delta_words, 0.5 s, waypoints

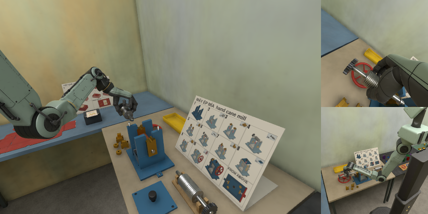R -235 363 854, 0 100 -1, 90 0 44, 42, tips 20 24 149, 31 86 150, 8 86 150, -13 52 67. Base. Camera 553, -4 38 92, 99 10 0

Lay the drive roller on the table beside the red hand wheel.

R left 51 down 59 away 79 tipaway 1 close 15t503537489i498483496m499482494r500500500 B500500500
